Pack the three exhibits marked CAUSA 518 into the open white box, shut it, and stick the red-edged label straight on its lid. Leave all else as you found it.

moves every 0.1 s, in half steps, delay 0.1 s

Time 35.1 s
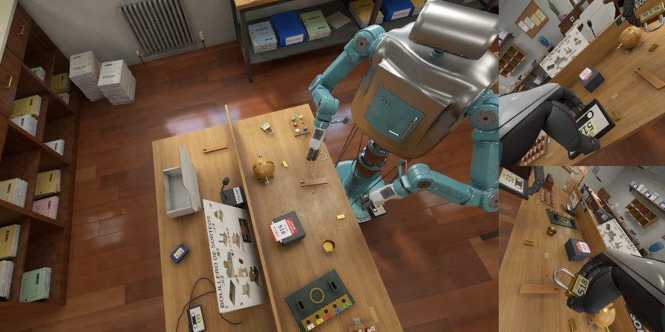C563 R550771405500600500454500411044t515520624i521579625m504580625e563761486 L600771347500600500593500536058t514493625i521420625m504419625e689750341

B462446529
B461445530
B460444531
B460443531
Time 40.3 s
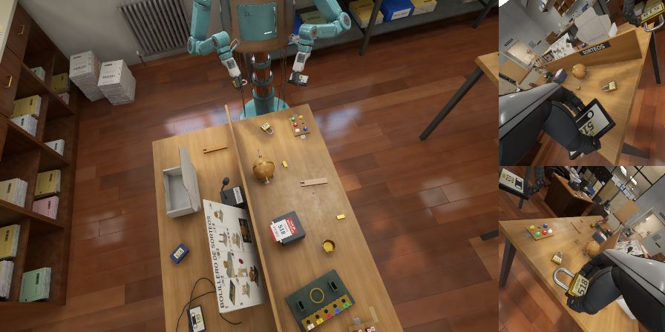C563 R457771511500600500541500409044t515520624i521579625m504580625e402761574 L535771514500600500531500595058t515493625i521420625m504419625e594750582

Rt501524494i500482497m500490498 B500459520
B500453522
B500448525
B500444528
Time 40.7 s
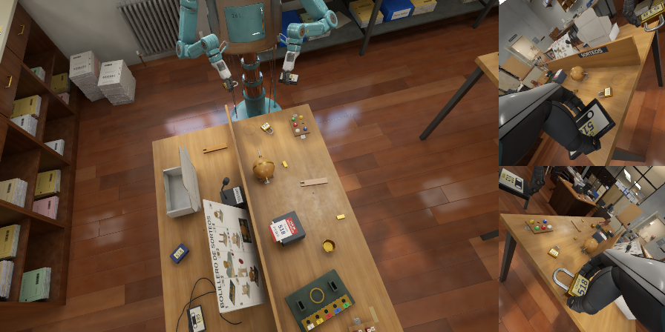C563 R445771509500600500546500411044t515520624i521578625m504580625e386761568 L522771516500600500525500597058t515493625i521420625m504419625e578750588

B500440530
B500436531
B500433532
B500432533
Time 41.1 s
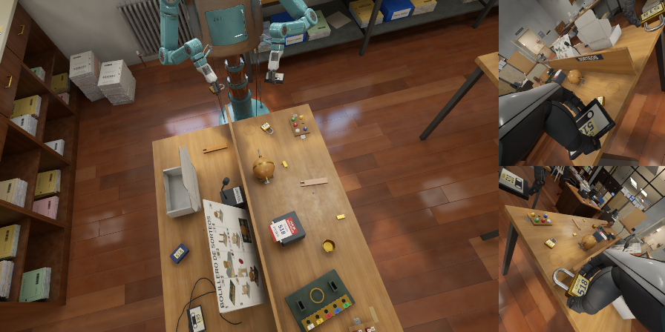C563 R427771504500600500555500416044t515519624i521578625m504580625e363761558 L503771519500600500515500599058t515493625i521420625m504419625e552750595

Lt502478498 B501431534
B501430534
B501430534
B500432533
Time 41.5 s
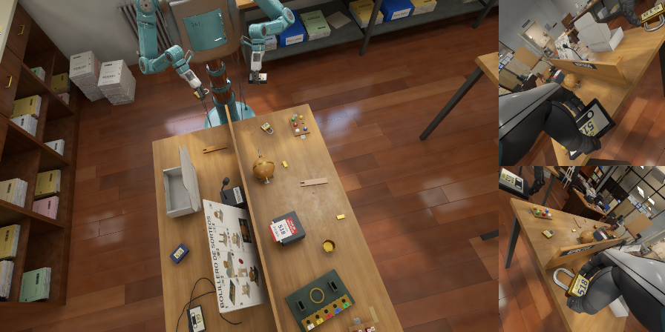C563 R407771496500600500563500422044t515519624i521578625m504579625e339761543 L481771519500600500505500600058t515493625i521420625m504419625e523750600

B500434532
B500436531
B500439530
B500443528
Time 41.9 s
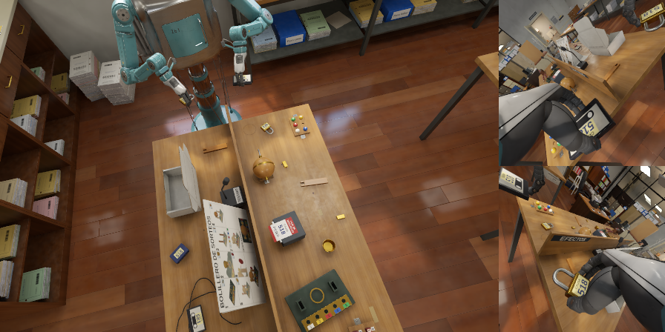C563 R389771487500600500571500429044t515519624i521578625m504579625e316761527 L461771517500600500495500600058t515493625i521420625m504419625e493750602

B500448525
B500453523
B500459520
B500465517
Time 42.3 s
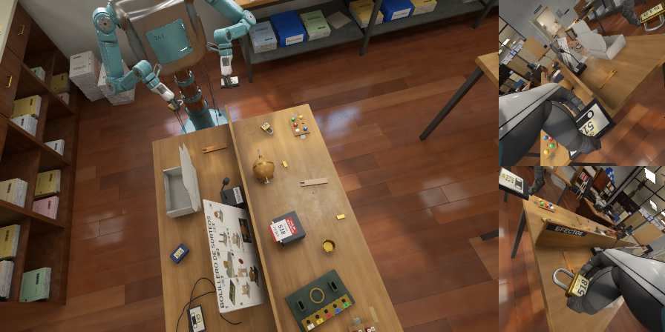C563 R376771479500600500576500435044t515519624i521578625m504579625e299761512 L445771514500600500487500599058t515493625i521420625m504419625e470750601

B500472514
B500479510
B500486507
B500493504
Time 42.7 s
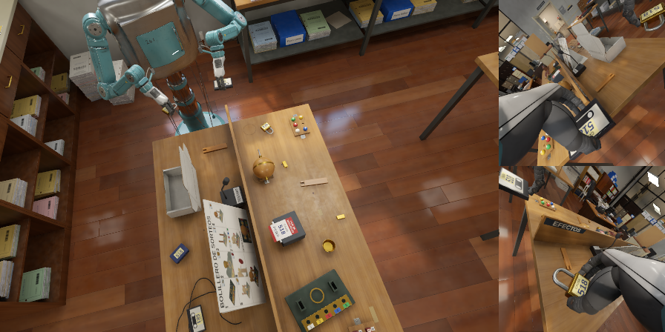C563 R369771474500600500578500438044t515519624i521578625m504579625e291761504 L437771512500600500483500599058t515493625i521420625m504419625e458750600

B499496502
B499493505
B499485511
B498476516
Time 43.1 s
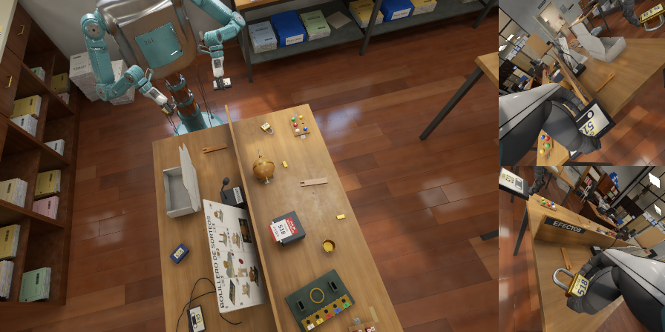C563 R369771473500600500579500439044t515519624i521578625m504579625e289761502 L436771513500600500482500598058t515493625i521420625m504419625e454750600

B497468521
B497462526
B497456531
Rt503525494 B497450535
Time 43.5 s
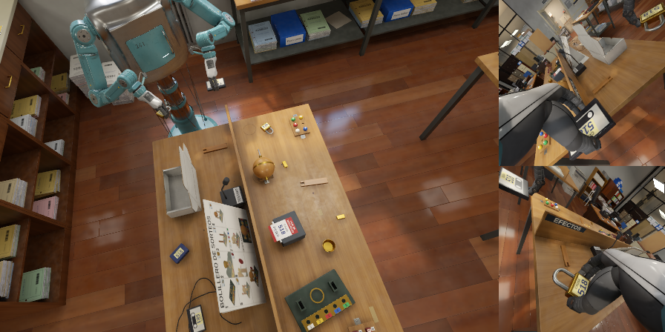C563 R362771468500600500583500445044t515519624i521578625m504579625e282761492 L426771512500600500475500597058t515493625i521420625m504419625e441750601

B497445538
B497441541
B497437543
B497434545
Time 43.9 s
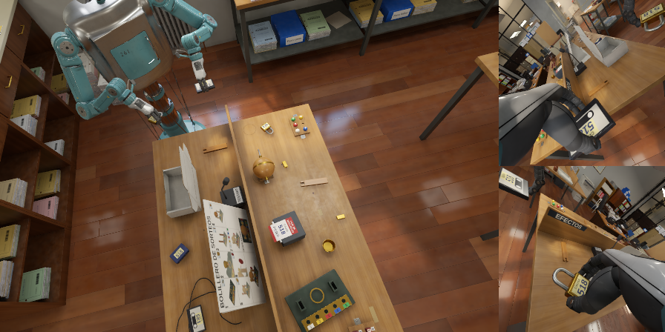C563 R353771459500600500589500455044t516519624i521578625m504579625e270761474 L411771510500600500463500593058t515493625i521420625m504419625e415750600

B496432547
B496431548
B497431548
B497431548
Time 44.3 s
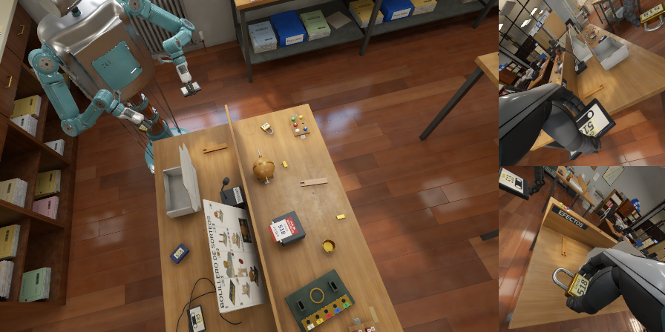C563 R342771446500600500595500469044t516519624i521578625m504579625e259761449 L392771505500600500450500587058t515493625i521420625m504419625e384750595

B497433547
B497435545
B497438543
B497442540
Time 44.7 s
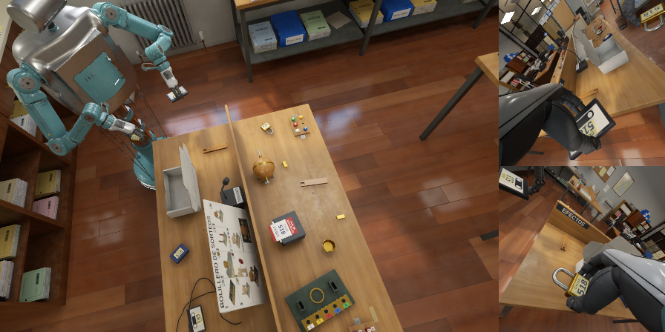C563 R335771432500600500599500483044t516519624i521578625m504579625e252761422 L376771498500600500438500579058t515493625i521420625m504419625e354750585

B497447537
B497453534
B497459529
Rt501526494 B497465524
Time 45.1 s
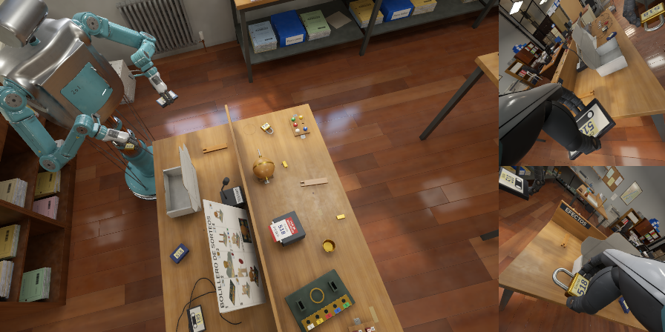C563 R330771420500600500600500494044t516519624i521578625m504579625e249761401 L364771491500600500430500571058t515493625i521420625m504419625e331750575

B498471520
B498479515
B499486510
hold
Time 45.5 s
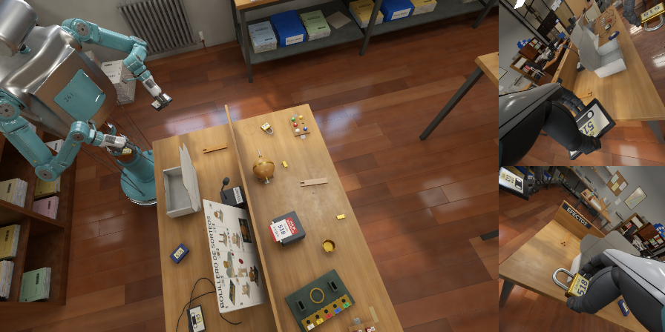C563 R328771414500600500600500500044t515519625i521578625m504579625e248761389 L358771486500600500426500567058t515493625i521420625m504419625e319750568

B500496503
B501491506
B503483511
B506475516
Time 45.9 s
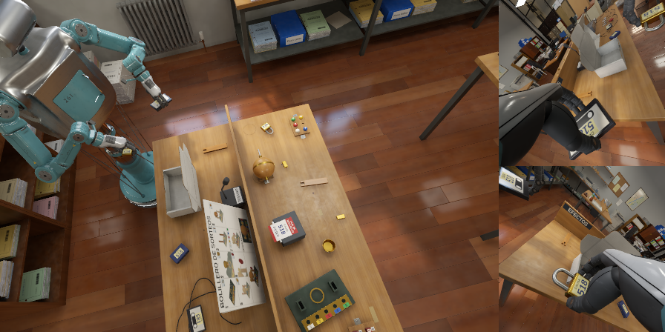C563 R329771413500600500600500501044t515519625i521578625m504579625e249761386 L357771486500600500425500566058t515493625i521420625m504419625e317750566

B507468522
B508462527
B510456531
B512450534
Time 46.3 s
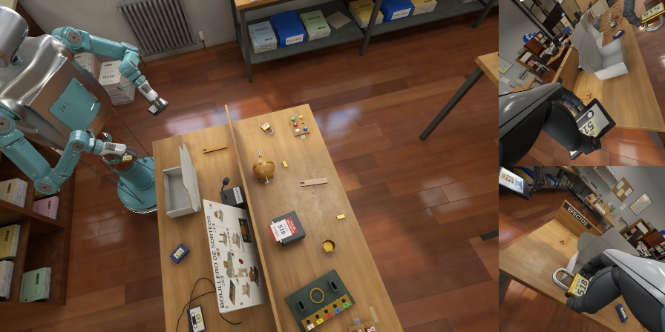C563 R331771404500600500600500509044t515519625i521578625m504579625e253761372 L354771478500600500420500560058t515493625i521420625m504419625e309750556

B513445537
B514441540
B515438543
B515436545
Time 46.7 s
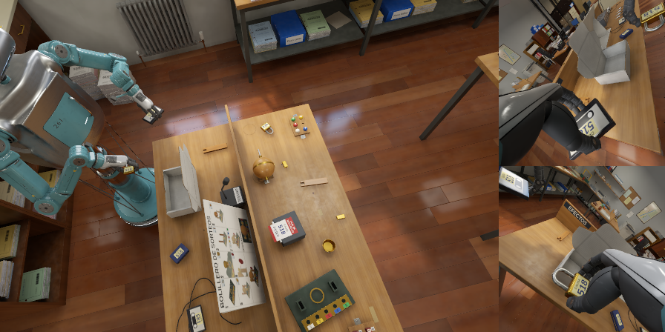C563 R336771390500600500598500519044t515519625i521578625m504579625e262761349 L351771466500600500414500552058t515493625i521420625m504419625e297750538

B516434546
B516433546
B516433546
B516433546
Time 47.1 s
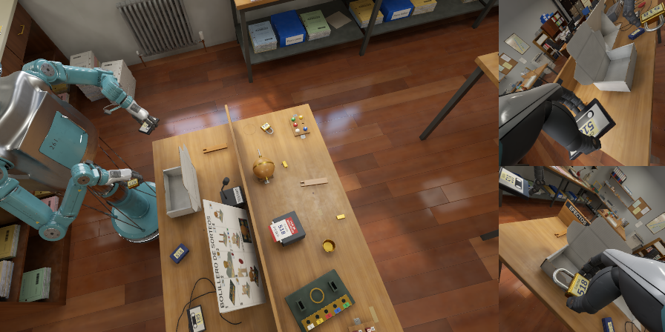C563 R344771373500600500595500533044t515519625i521578625m504579625e277761322 L348771450500600500408500539058t515493625i521420625m504419625e285750514

B516435545
B515438543
B514441541
B513445538
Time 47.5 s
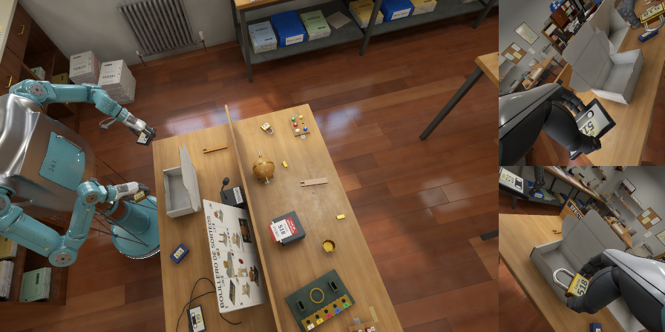C563 R356771355500600500588500547044t515519625i521578625m504579625e295761297 L348771433500600500403500524058t515493625i521420625m504419625e276750489

B512450534
B510456531
B508462527
B507468522
